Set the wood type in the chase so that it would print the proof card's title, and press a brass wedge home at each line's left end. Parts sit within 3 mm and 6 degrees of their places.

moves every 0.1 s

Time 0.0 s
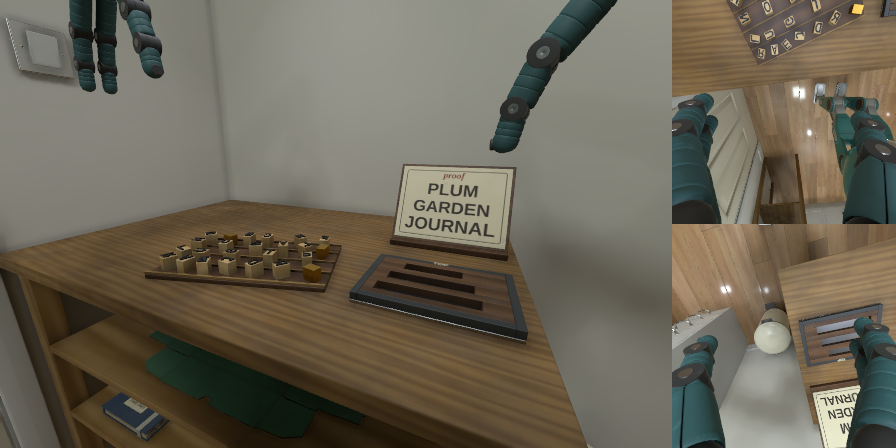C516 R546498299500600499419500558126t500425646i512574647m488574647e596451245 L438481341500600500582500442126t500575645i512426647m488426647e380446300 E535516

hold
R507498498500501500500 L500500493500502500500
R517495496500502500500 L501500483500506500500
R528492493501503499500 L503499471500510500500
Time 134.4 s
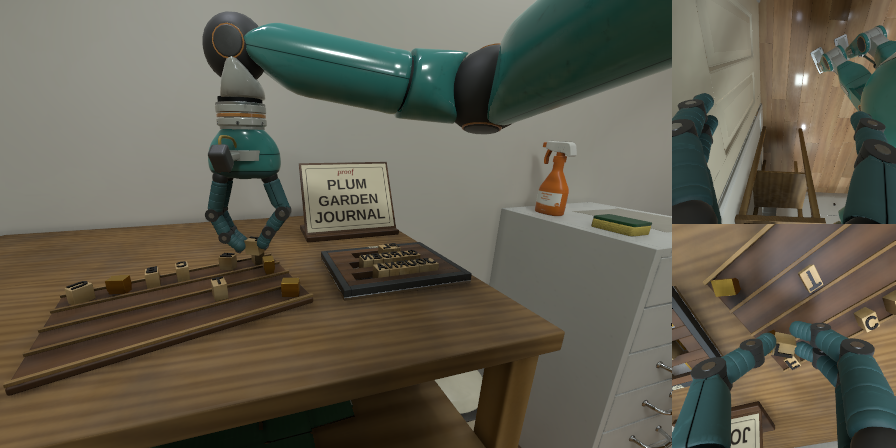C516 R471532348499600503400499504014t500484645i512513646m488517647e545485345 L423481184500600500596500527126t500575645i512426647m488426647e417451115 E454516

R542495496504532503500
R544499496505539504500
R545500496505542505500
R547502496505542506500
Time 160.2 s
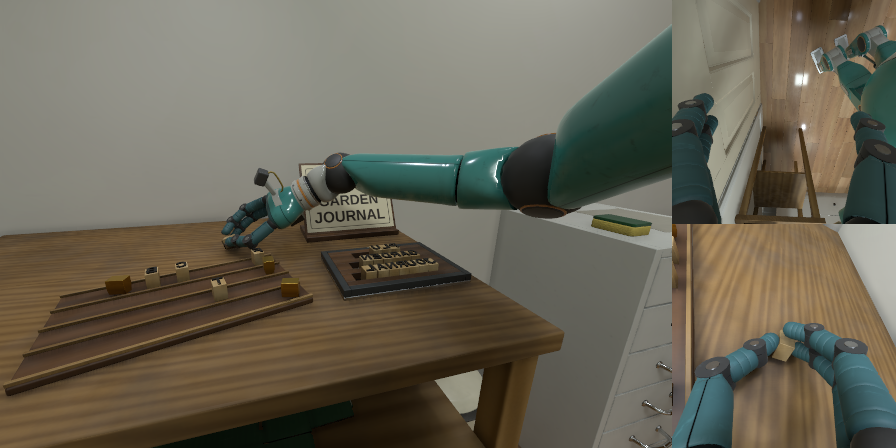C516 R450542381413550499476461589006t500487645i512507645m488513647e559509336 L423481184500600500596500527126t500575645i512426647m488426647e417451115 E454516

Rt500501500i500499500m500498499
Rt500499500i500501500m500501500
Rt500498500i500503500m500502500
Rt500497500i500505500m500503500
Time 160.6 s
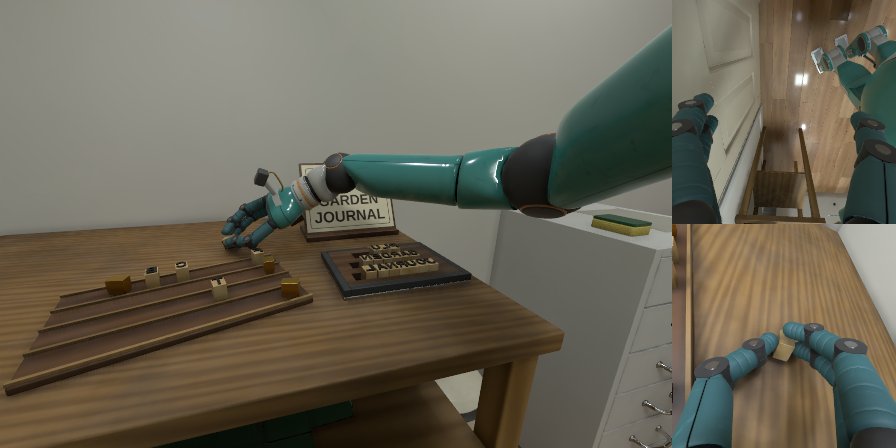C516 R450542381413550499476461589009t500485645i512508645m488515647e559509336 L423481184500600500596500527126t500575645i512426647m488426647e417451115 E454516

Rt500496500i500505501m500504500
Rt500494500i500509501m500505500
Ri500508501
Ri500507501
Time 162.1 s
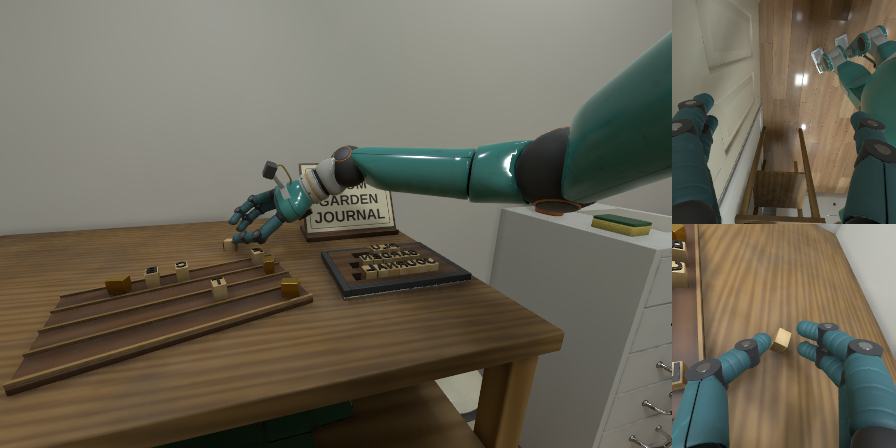C516 R454539381413550499476461589024t500479645i512520646m488521647e563507336 L423481184500600500596500527126t500575645i512426647m488426647e417451115 E454516

R510492500
R506495500
hold
R500500500
hold
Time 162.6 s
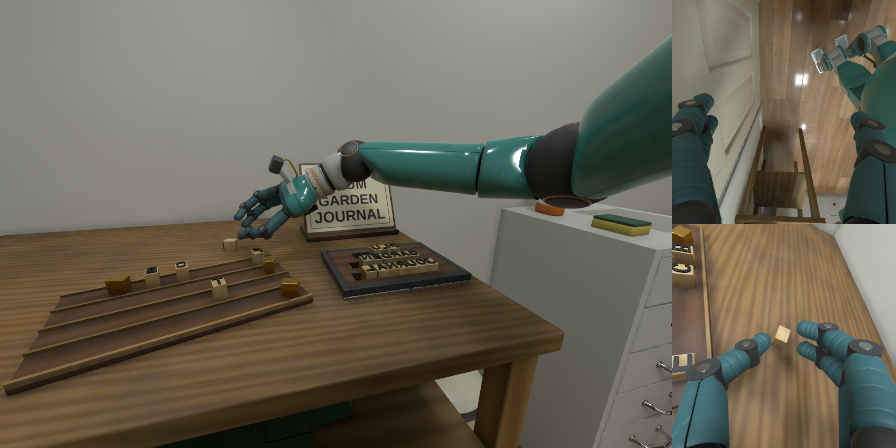C516 R457537381413550499476461589024t500479645i512520646m488521647e566506336 L423481184500600500596500527126t500575645i512426647m488426647e417451115 E454516

R500498500500500499500t500502500i500498500m500497500
R501491500499500496500t500503499m500497499
R503483500498501491500t500502500m500498500
R506482499497502484500t500503499m500498499
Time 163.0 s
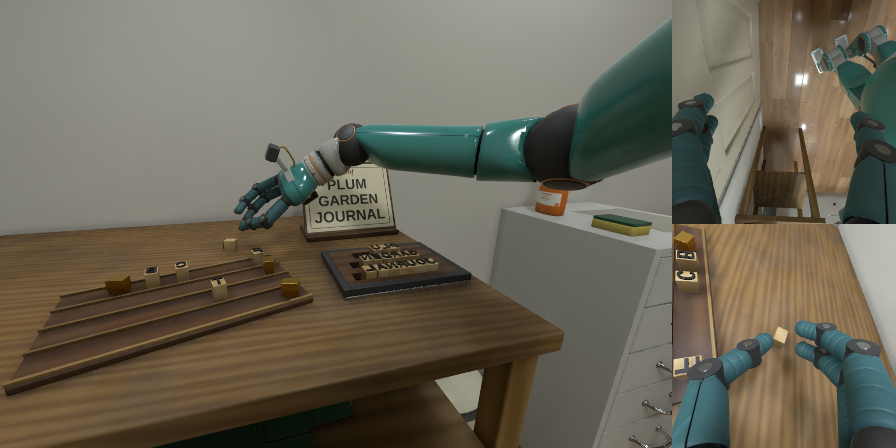C516 R458533381419558499473465590020t500481645i512518646m488518646e566501338 L423481184500600500596500527126t500575645i512426647m488426647e417451115 E454516

R508486498496503479500t500499500i500501500m500501500
R509491499496504477500t500499500i500500501m500500501
R508494499496504477500t500499501m500500501
R507495499496504477500i500499500
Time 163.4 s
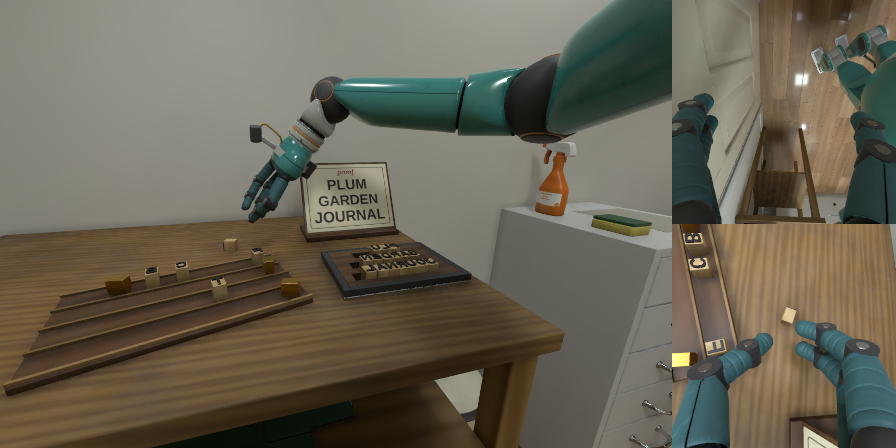C516 R462530380443582498469480593021t500481645i512519647m488518647e561488343 L423481184500600500596500527126t500575645i512426647m488426647e417451115 E454516

R506496498496504477500
R506496498497504477500
R506497499498505477500
R506497499498505477500
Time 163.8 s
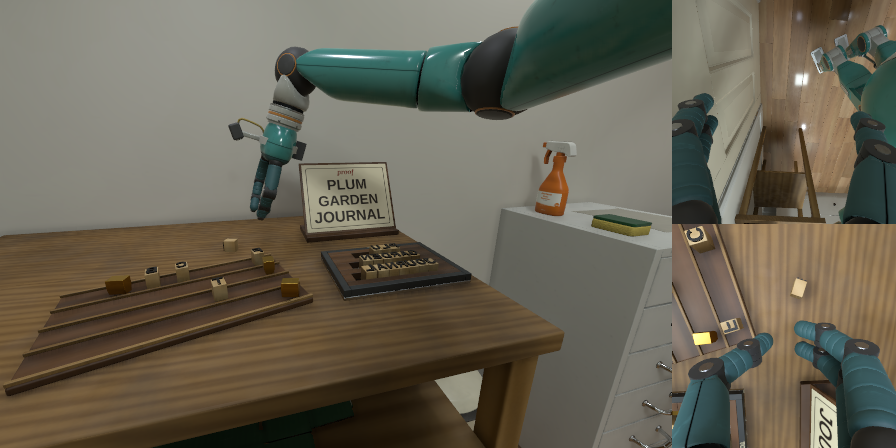C516 R465528380474596497472495596020t500481646i512518646m488518647e547481345 L423481184500600500596501527126t500575645i512426647m488426647e417451115 E454516

R507498498499505477500
R509500498499505477500
R510503498499505477500
R509508498500504481500
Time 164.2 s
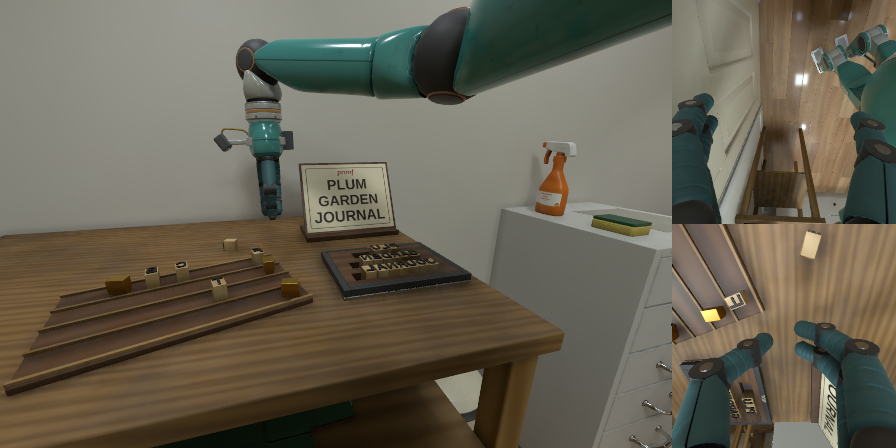C516 R470529379507600496479505598020t500481646i512518646m488518647e532477345 L423481184500600500596501527126t500575645i512426647m488426647e417451115 E454516

R506513498501503486500
R504510499500502492500
hold
hold
hold
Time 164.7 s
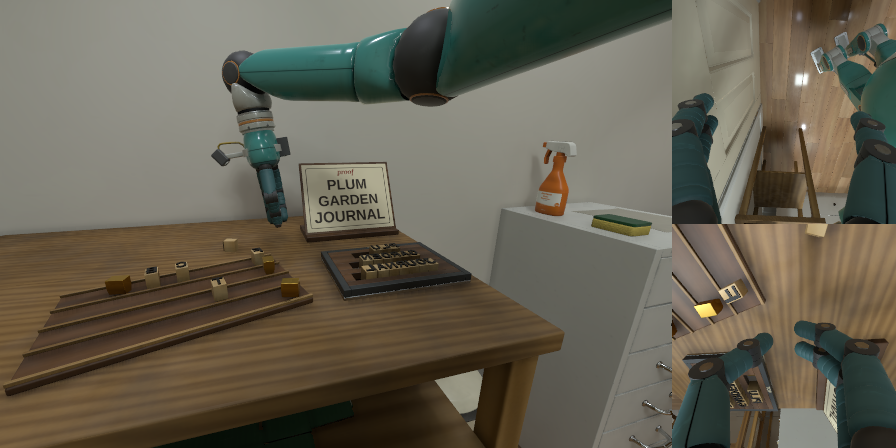C516 R472532379517598496482507598020t500481646i512518646m488518647e526477343 L423481184500600500596500527126t500575645i512426647m488426647e417451115 E454516

B502498505
B509494519
B517490536
B522487546
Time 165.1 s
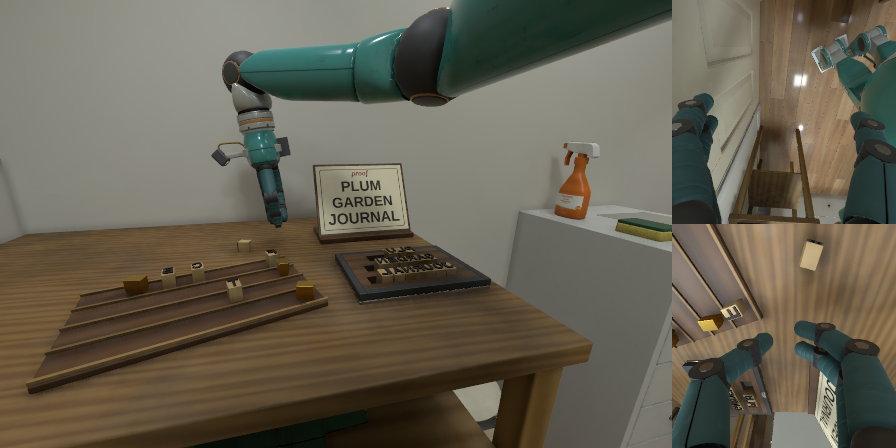C516 R472532379517599496482507598020t500481646i512518646m488518647e526477344 L423481184499600500596500527126t500575645i512426647m488426647e416451116 E454516

B521487542
B513492527
R501498499501500500500
hold
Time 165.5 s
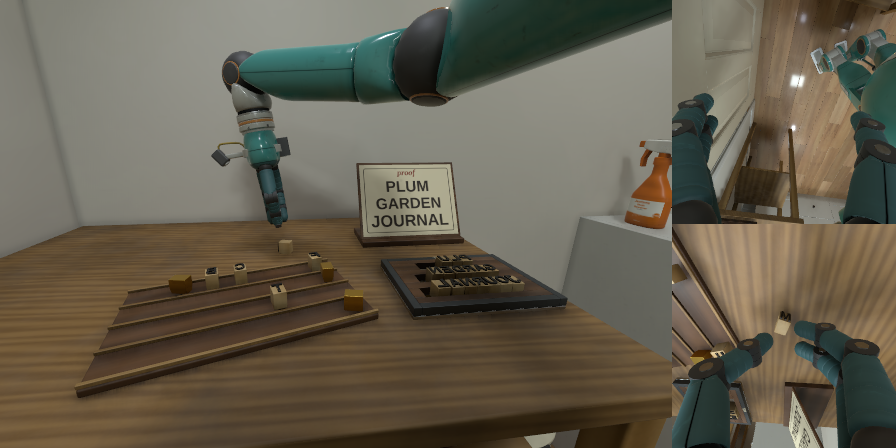C516 R472533379517598496482507598020t500481646i512518646m488518647e526477343 L423481184500600500596500527126t500575645i512426647m488426647e417451115 E454516

R500498498
hold
hold
hold
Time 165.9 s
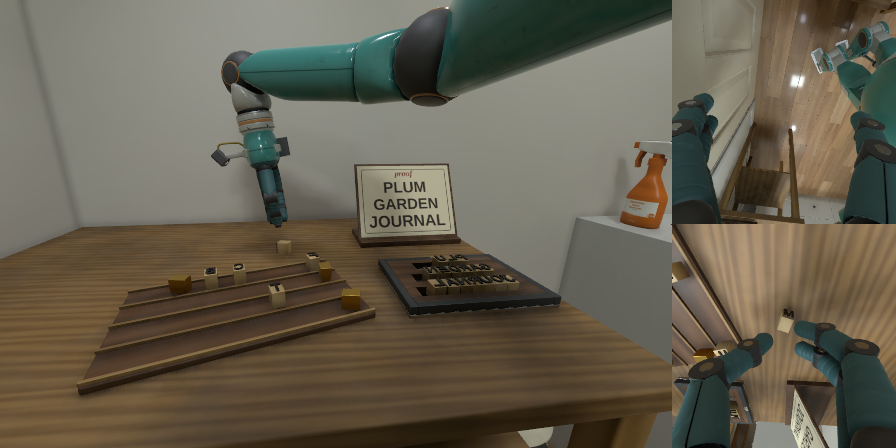C516 R472532379517598497482506598020t500481646i512518646m488518647e526477343 L423481184500600500596500527126t500575645i512426647m488426647e417451115 E454516

hold
R501516499
R502530500500499500500
R502527500
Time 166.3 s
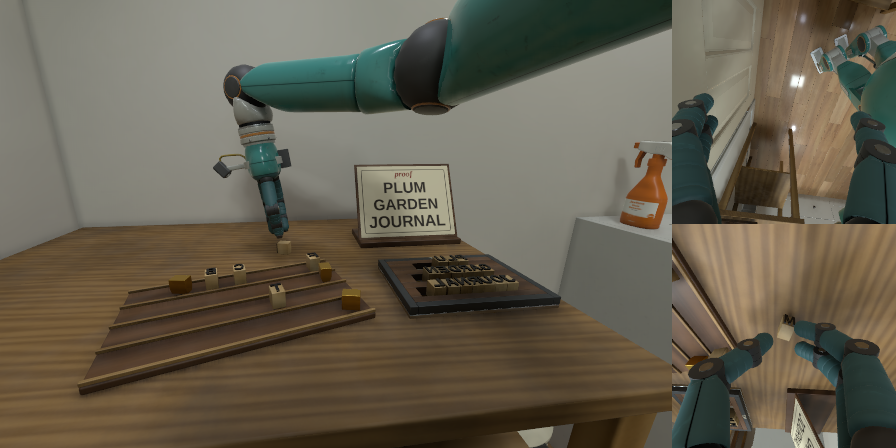C516 R472539379517598497481507598020t500481646i512518646m488518647e527481343 L423481184500600500596500527126t500575645i512426647m488426647e417451115 E454516

R501514500
R501507499
R501506499
R501504500
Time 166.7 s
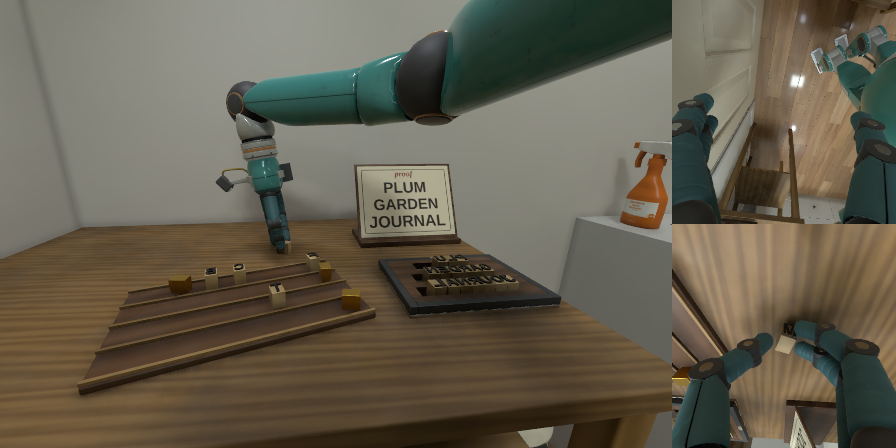C516 R473543379517599497481506598020t500481646i512518646m488518647e527483343 L423481184500600500596500527126t500575645i512426647m488426647e417451115 E454516

R500503500
R500501500
hold
hold
R500500501t500506500i500495500m500494500
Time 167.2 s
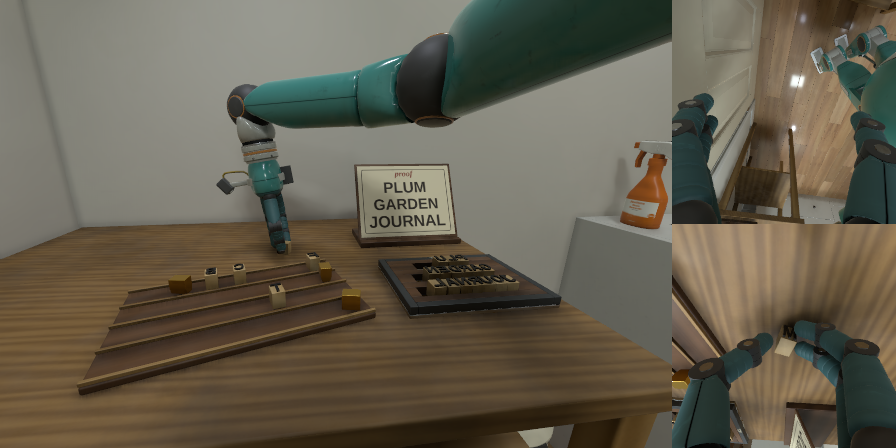C516 R473544379517599497481506598020t500481646i512518646m488518647e527483343 L423481184500600500596500527126t500575645i512426647m488426647e417451115 E454516

hold
R500500501t500506500
Rt500502499i500499500m500497499
Rt500505498i500497499m500495498
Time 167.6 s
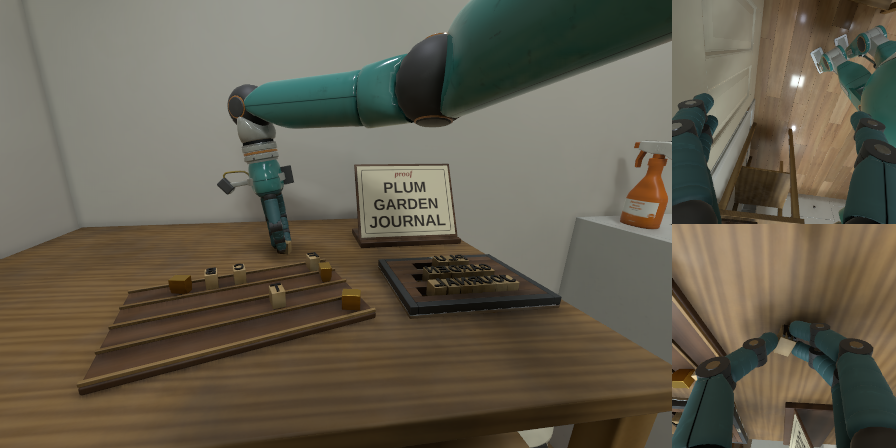C516 R473544379517599497481506598011t500486646i512513646m488514647e527483343 L423481184500600500596500527126t500575645i512426647m488426647e417451115 E454516

Rt500507497i500496498m500493497
Rt500507497
R500498500t500507497i500496499m500492497
R500491500i500498500
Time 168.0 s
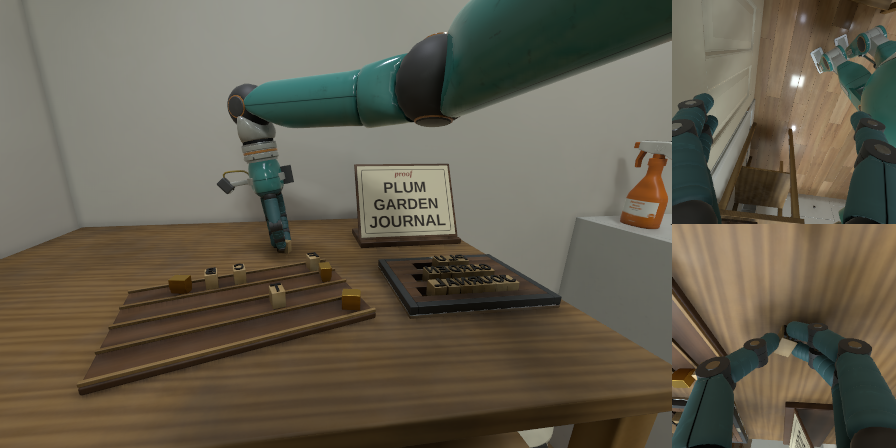C516 R473543379517598497481506598008t500487645i512510645m488514647e527483343 L423481184500600500596500527126t500575645i512426647m488426647e417451115 E454516

R501483500500500501500m500491497
R501484500501499508500t500505498i500499500m500492497
R502488500501499516500t500504499i500501500m500493498
R504492500501498520500i500499500
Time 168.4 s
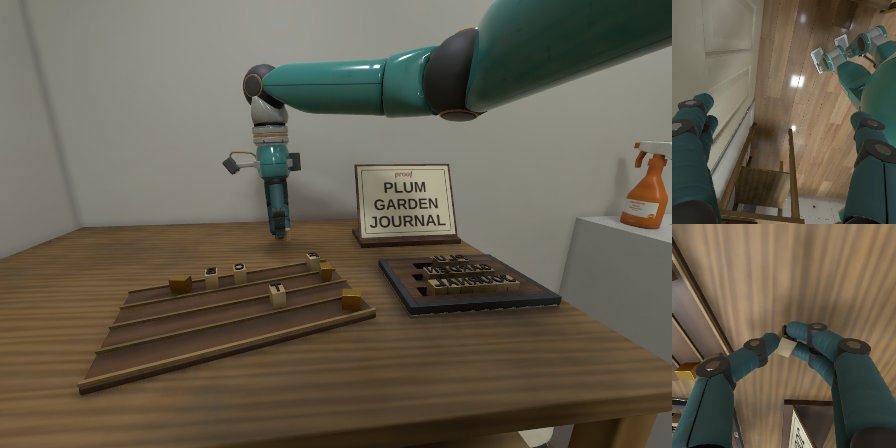C516 R473537379501600499479502598008t500487645i512511646m488514647e536481345 L423481184500600500596500527126t500575645i512426647m488426647e417451115 E454516

R503494500501498522500
R503496499502498522500t500506498m500492497
R503496499502498522500i500499499e546501497
R504497499502497522500t500507497
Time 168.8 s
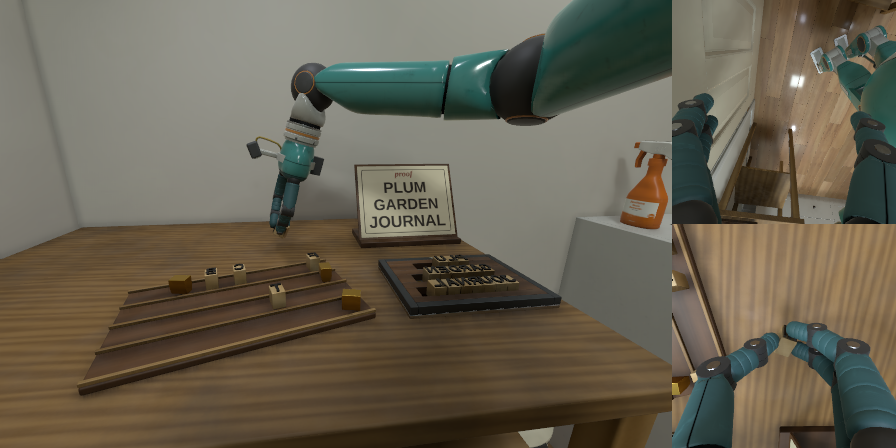C516 R474535379469595501477491597008t500487645i512510645m488513647e556483345 L423481184500600500596500527126t500575645i512426647m488426647e417451115 E454516

R505499500502497523500
R505503499503498523500m500491497
R504504499503498522500i500498500
R503504499503498522500
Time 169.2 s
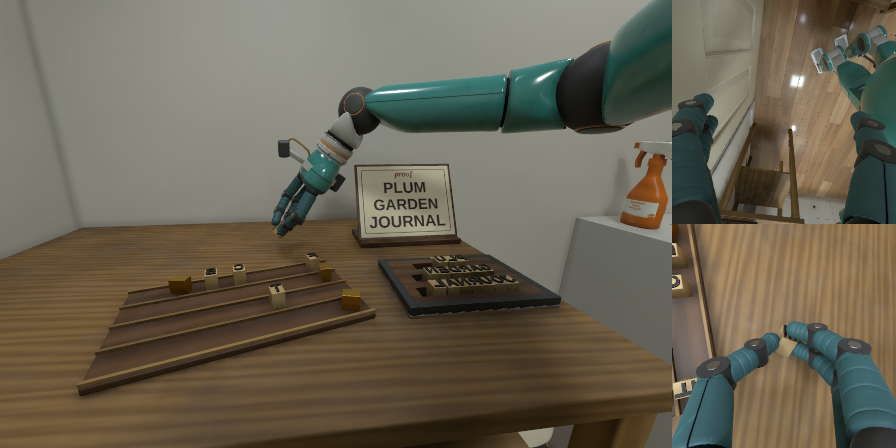C516 R475536378439579503478479595007t500487645i512511645m488514647e573485340 L423481184500600500596500527126t500575645i512426647m488426647e417451115 E454516

R502505500503498523500
R502507500503498523500
R502509500503499521500
R502511500503500518500t500504499i500501500m500493497
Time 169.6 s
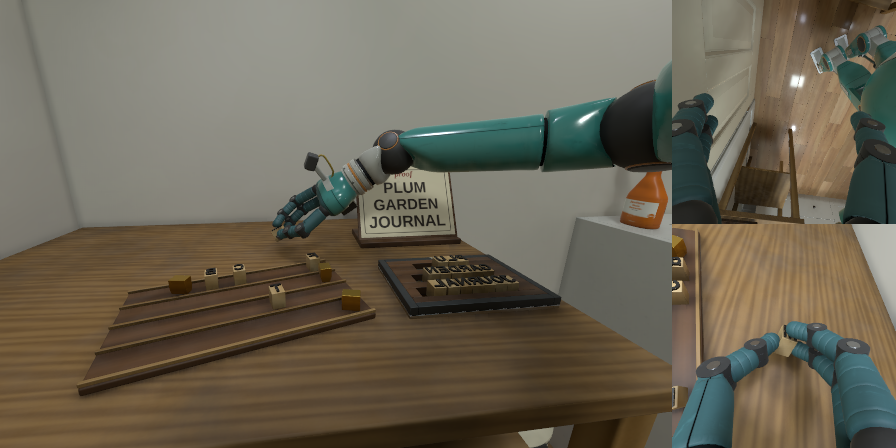C516 R475538378417555505485469594007t500487645i512510646m488514647e584496334 L423481184500600500596500527126t500575645i512426647m488426647e417451115 E454516

R502511500503500514500
R501508500502499508500
hold
R499500500500500500500
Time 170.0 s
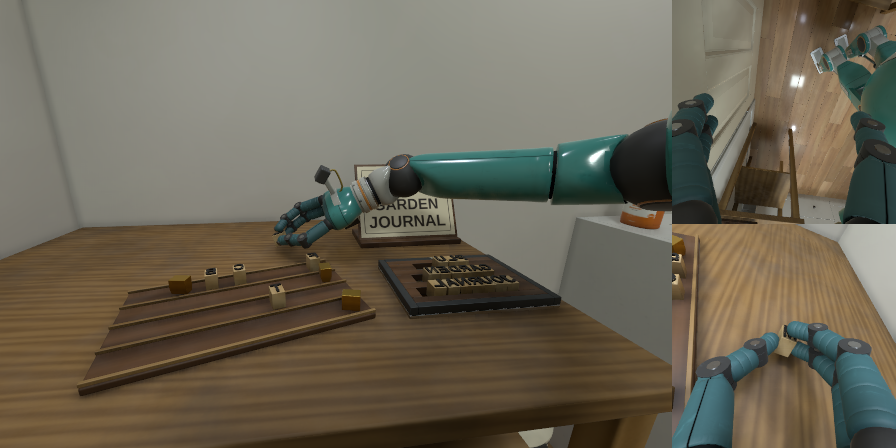C516 R475541378412546506488465593008t500487646i512511646m488513647e585505329 L423481184500600500596500527126t500575645i512426647m488426647e417451115 E454516

hold
R500500500t500505498i500499500
R500501500
R500504500
R499508499501500500500i500499499m500492497
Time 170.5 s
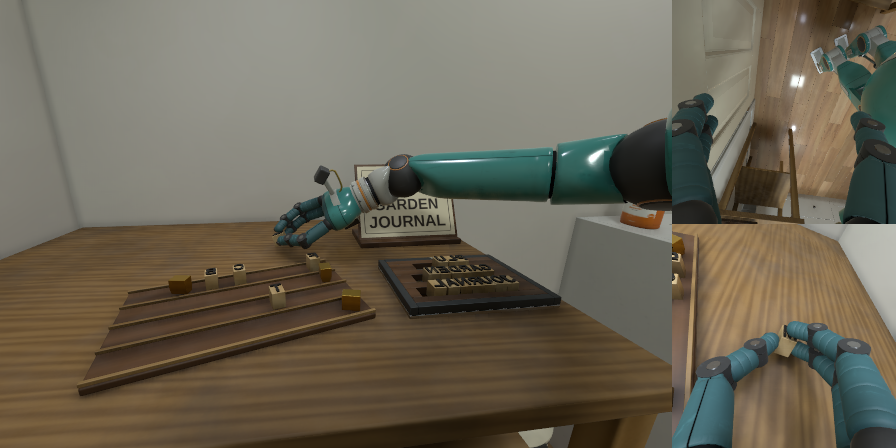C516 R475541378412547506488465593008t500487645i512511646m488513647e585505329 L423481184500600500596500527126t500575645i512426647m488426647e417451115 E454516

R500508499
R500506500
R500503500
hold
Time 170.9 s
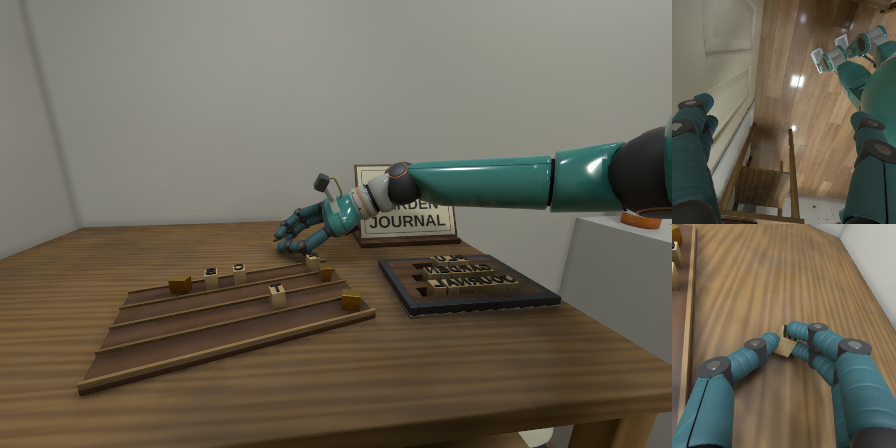C516 R475544378412547506488464593008t500487645i512511645m488513647e584507328 L423481184500600500596500527126t500575645i512426647m488426647e417451115 E454516

hold
hold
Rt500503499m500496499
Rt500499500i500499500m500499500
Rt500498500i500502500m500502500
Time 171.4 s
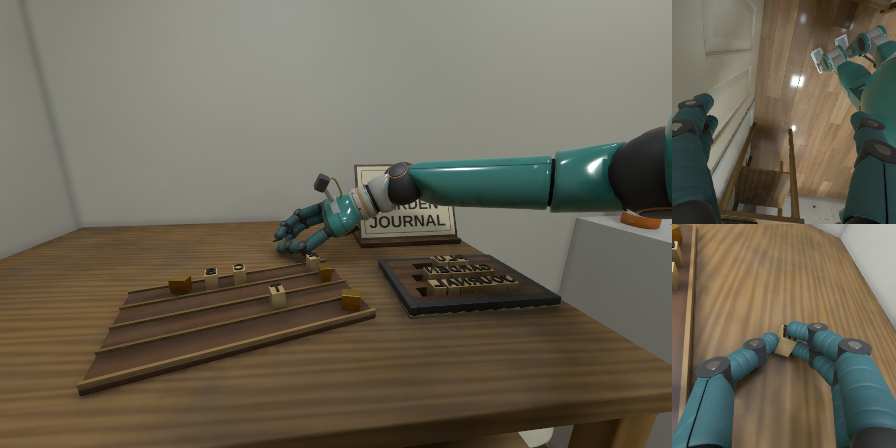C516 R475544378412547506488464593009t500486646i512511645m488514647e584507328 L423481184500600500596500527126t500575645i512426647m488426647e417451115 E454516

Rt500497500i500503500m500503500
Rt500497500i500505500m500504500
Rt500494500i500507501m500506500
Ri500506501
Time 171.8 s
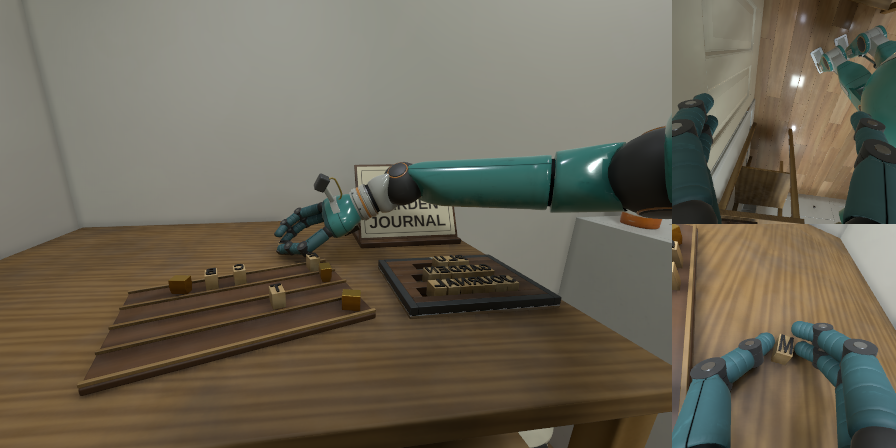C516 R475544378412547506488464593019t500481646i512516646m488519647e584507328 L423481184500600500596500527126t500575645i512426647m488426647e417451115 E454516

Ri500505501m500503499
hold
hold
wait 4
R502498500
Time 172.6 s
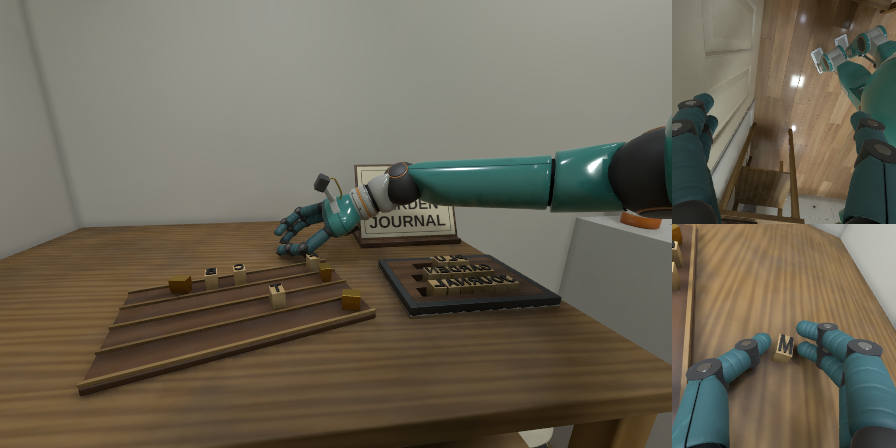C516 R475544378412547506488464593024t500479646i512520646m488521646e584507328 L423481184500600500596500527126t500575645i512426647m488426647e417451115 E454516

R505496500
R508494499
R510493499
R511492500
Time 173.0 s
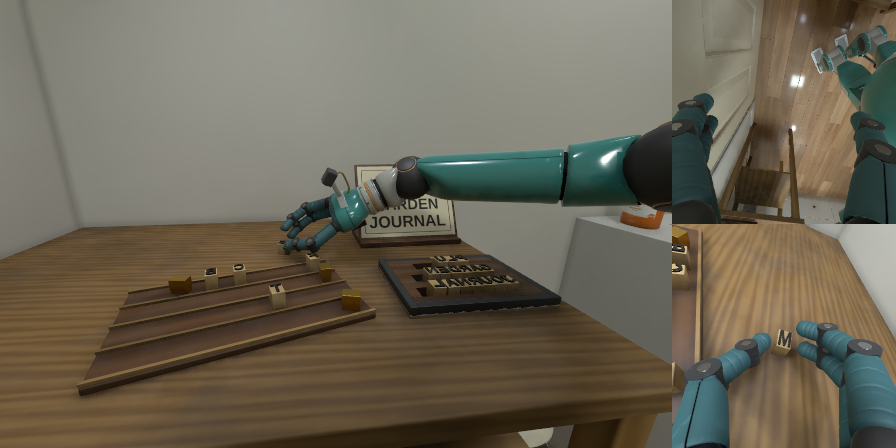C516 R479541378412547506488464593024t500479646i512520646m488521646e587505328 L423481184500600500596500527126t500575645i512426647m488426647e417451115 E454516

R511492499e510490499
R508494499
R504497500
R501499500
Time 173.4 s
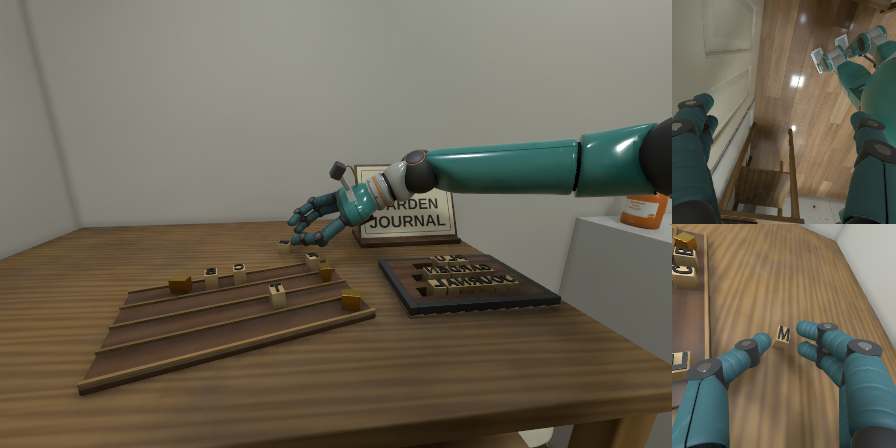C516 R482539378412547506488464593024t500479646i512520646m488521646e591502327 L423481184500600500596500527126t500575645i512426647m488426647e417451115 E454516

hold
hold
R499494500506496494500t500499500i500501500
R497487500513491487500
R496486500518487483500
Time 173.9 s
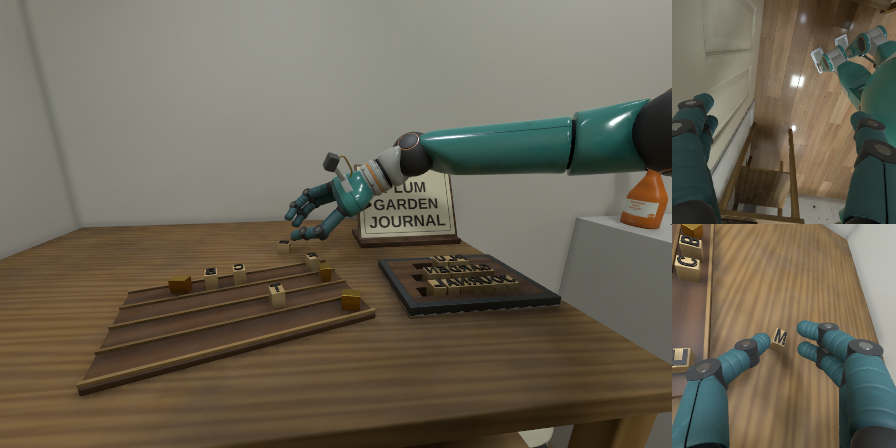C516 R481536377418557505475455586025t500478646i512520646m488521646e590496330 L423481184499600500596501527126t500575645i512426647m488426647e417451115 E454516

R496490499520484480500
R495492499519482479500
R495493500518481478500
R495495501517479478500
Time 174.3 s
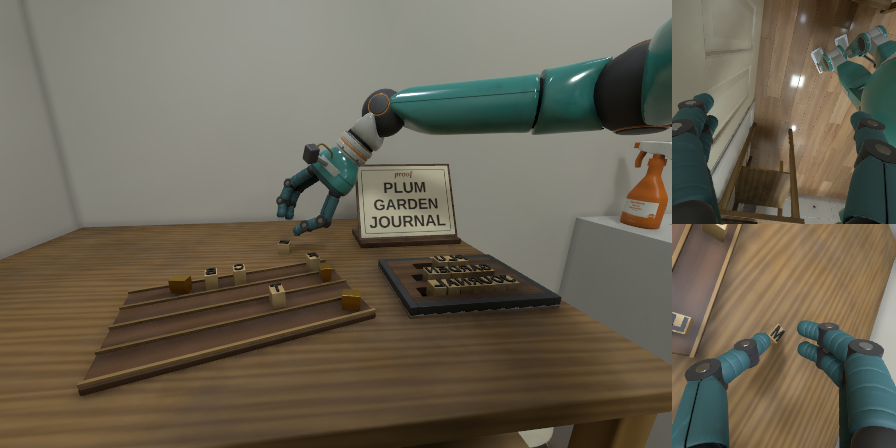C516 R480533377438578504438448559026t500478646i512521646m488521646e582486337 L423481184500600500596501527126t500575645i512426647m488426647e417451115 E454516

R494495500515478479500
R493496499513477479500
R493497499511476479500
R493498499509474479500
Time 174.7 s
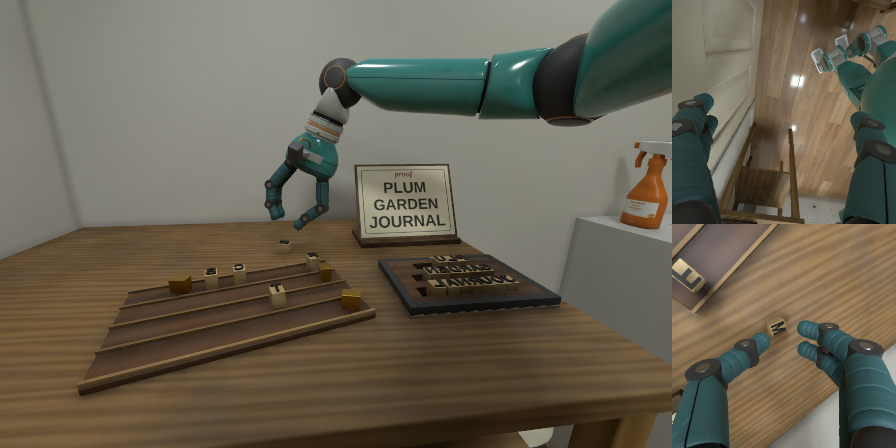C516 R478532377461592503412461527026t500478646i512521646m488521646e567483343 L423481184500600500596501527126t500575645i512426647m488426647e417451115 E454516

R492500499507473479500
R493504500505474479500
R495508500504474480500
R496511499502479484500
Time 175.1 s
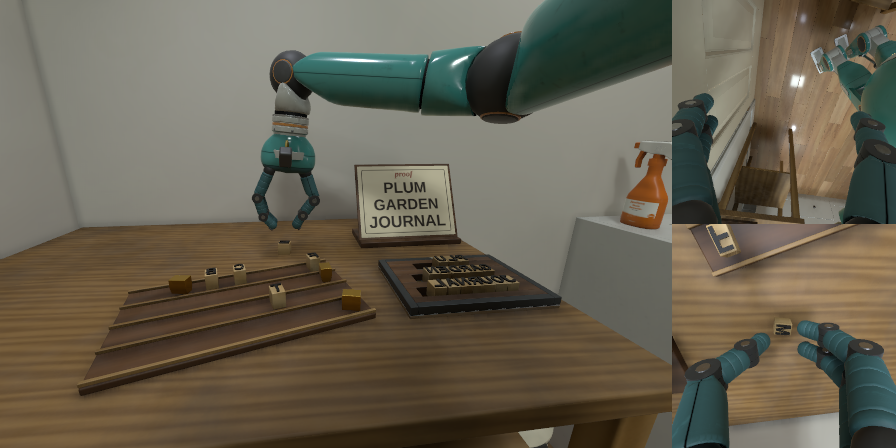C516 R476534377493600501402493482026t500478646i512521646m488521646e549482345 L423481184500600500596501527126t500575645i512426647m488426647e417451115 E454516

R497512499501485489500
R499509500500492495500
hold
R500500500500500500500
hold
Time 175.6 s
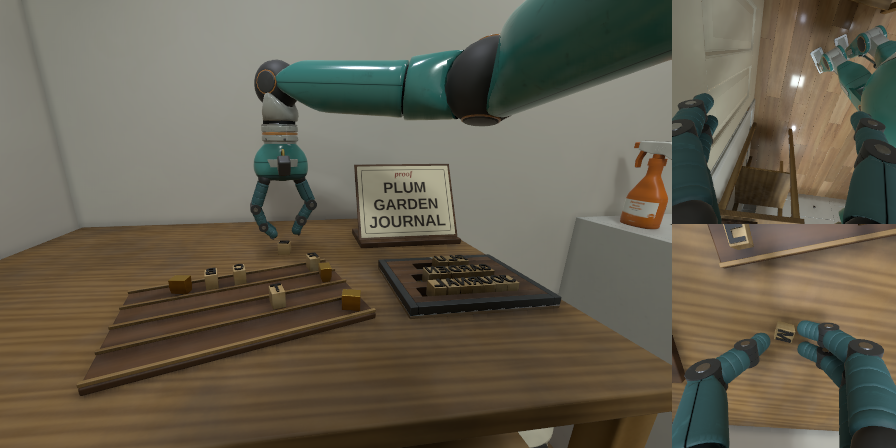C516 R475537377500600500404500472026t500478646i512521646m488521646e543483345 L423481184500600500596500527126t500575645i512426647m488426647e417451115 E454516

R500501500
R500505500
R500509501500499500500
R500511501
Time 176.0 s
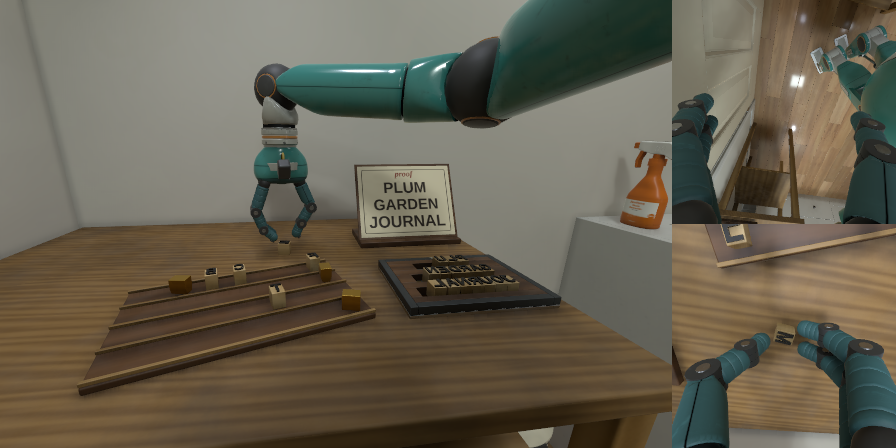C516 R475539377500600500404500471026t500478646i512521646m488521646e542484345 L423481184500600500596500527126t500575645i512426647m488426647e417451115 E454516

R500511500
R500510500
R500508500
R500504500
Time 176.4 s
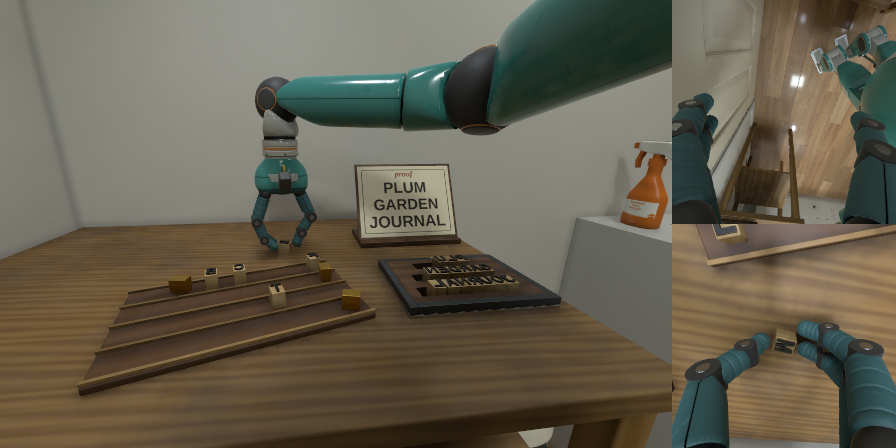C516 R475543377500600500404500471026t500478646i512521646m488521646e542486345 L423481184500600500596500527126t500575645i512426647m488426647e417451115 E454516

hold
hold
Rt500505500i500496500m500496500
Rt500506500m500495500
Rt500506500i500496500
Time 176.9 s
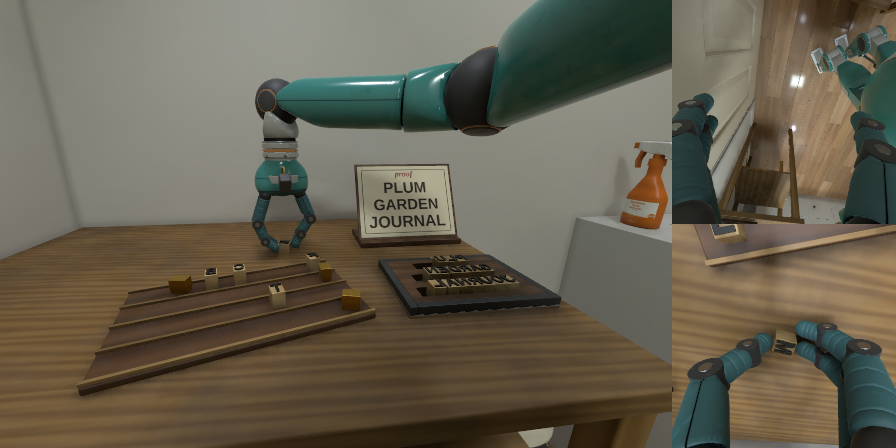C516 R475544377500600500404500471020t500481646i512518646m488518647e542486345 L423481184500600500596500527126t500575645i512426647m488426647e417451115 E454516

Rt500502499i500499500m500499500
Rt500504498i500498499m500497499
hold
Rt500504499i500498500m500495499
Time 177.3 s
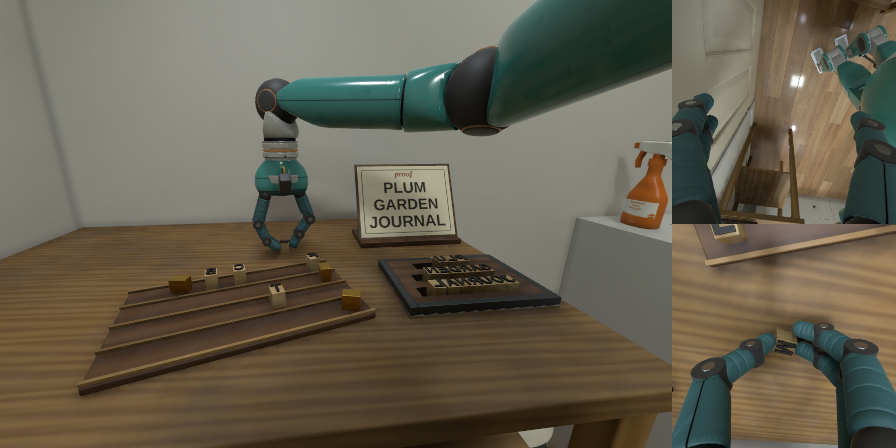C516 R475543377500600500404500471016t500484645i512516646m488518647e542486345 L423481184500600500596500527126t500575645i512426647m488426647e417451115 E454516

Ri500498500
R500498500
R501490500m500495498
R502482499500501500500
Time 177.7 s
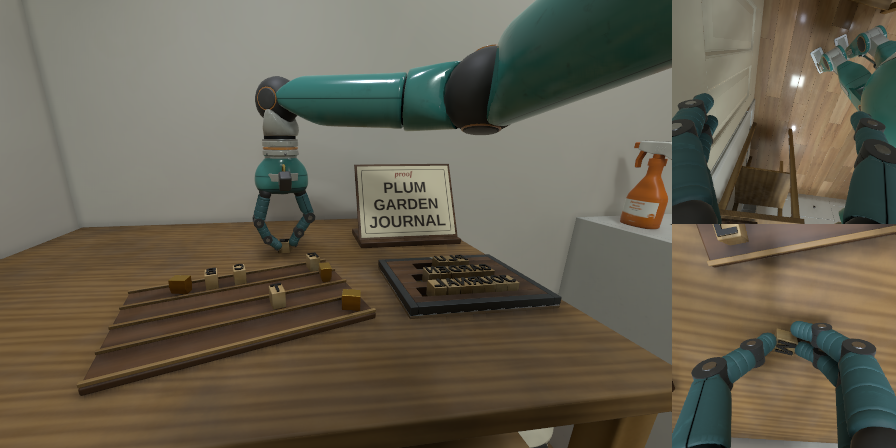C516 R475542377500600500404500471015t500484645i512514646m488518647e543485345 L423481184500600500596500527126t500575645i512426647m488426647e417451115 E454516

R507477497499505500500
R515477494498510499500
R528483490498516499500e530488501
R540492485497523499500e543488499
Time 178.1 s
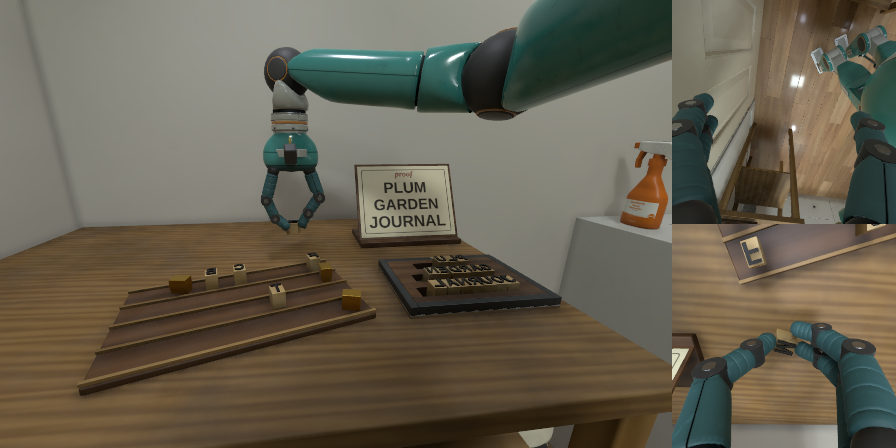C516 R482533374500600499401500485015t500484645i512514646m488518647e550480345 L423481184500600500596500527126t500575645i512426647m488426647e417451115 E454516

R549496482495534498500
R552498481493543498500
R552499481493547496500
R552500481493548494500
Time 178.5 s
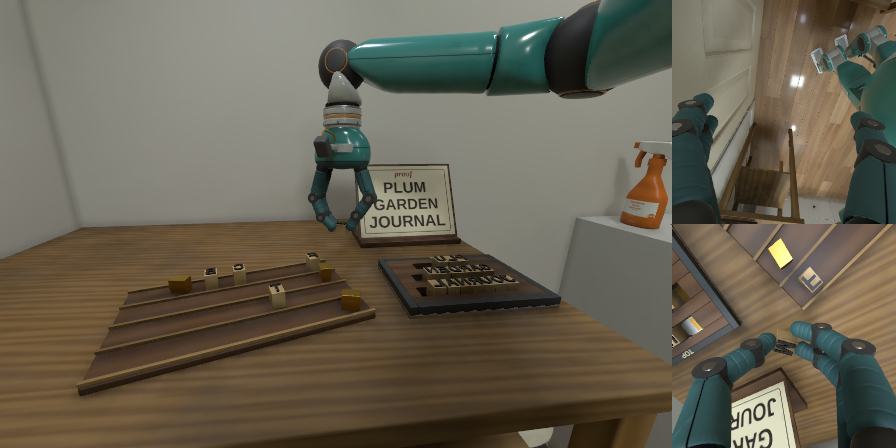C516 R504531366501600490410505543015t500484645i512514646m488518647e572474342 L423481184500600500596500527126t500575645i512426647m488426647e417451115 E454516

R553500480494544494500
R553501480495538494500
R546504483496528495500
R535508487497518497500
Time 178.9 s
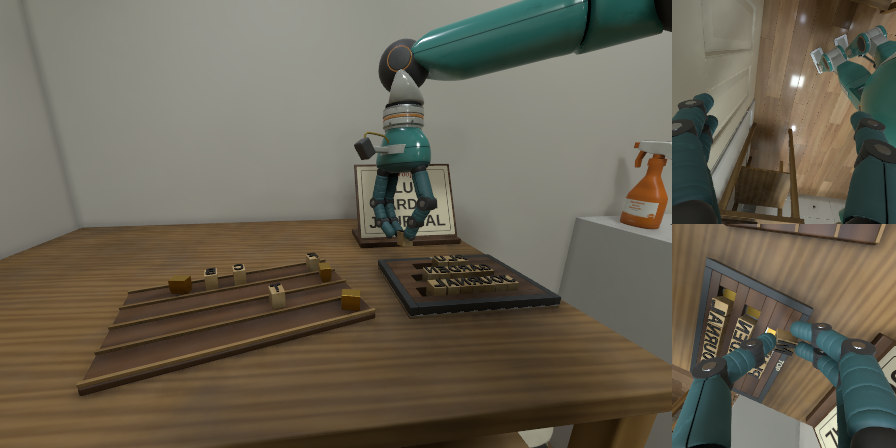C516 R526532357502598483448516584015t500484645i512514646m488518647e589459333 L423481184500600500596500527126t500575645i512426647m488426647e416451115 E454516

R521512492498510498500
R511515497499505499500
R504511499499502499500
hold
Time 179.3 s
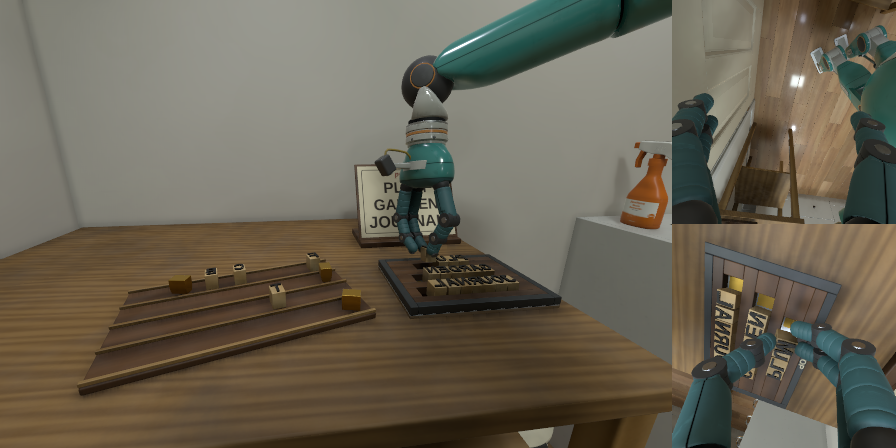C516 R533537355502598480457519588015t500484645i512514646m488518647e592455331 L423481184500600500596500527126t500575645i512426647m488426647e417451115 E454516

R500500500500500500500
hold
hold
R499503500501498501500
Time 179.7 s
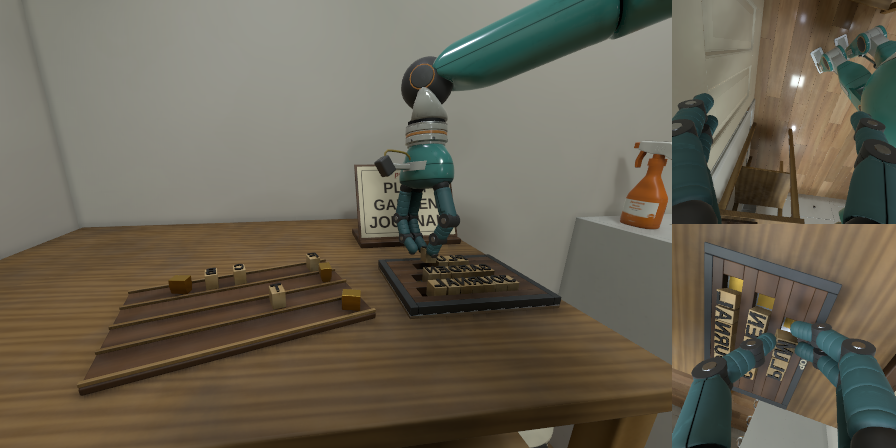C516 R533537355502598480457519589015t500484645i512514646m488518647e592455331 L423481184500600500596500527126t500575645i512426647m488426647e417451115 E454516

R499505500502496501500
R500506500502497501500
R500505500
R500503502
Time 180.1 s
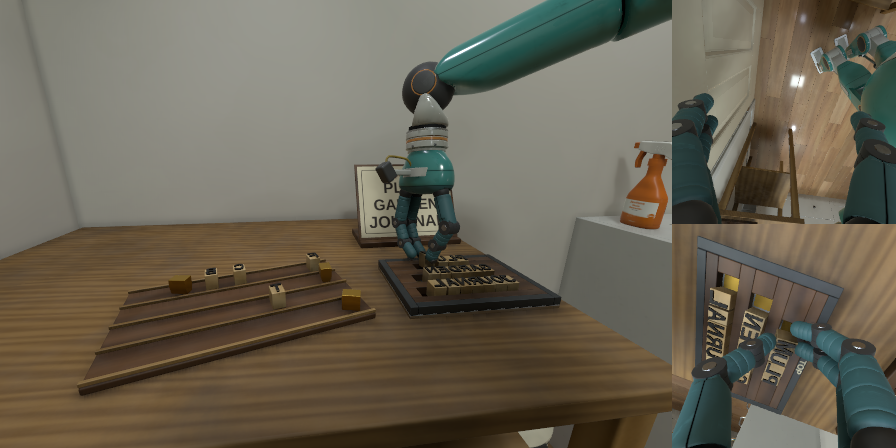C516 R532539355501598483454516587015t500484645i512514646m488518647e592455331 L423481184500600500596500527126t500575645i512426647m488426647e417451115 E454516

hold
R500501501504500500500
R501500499508500501500
R502500498510500501500
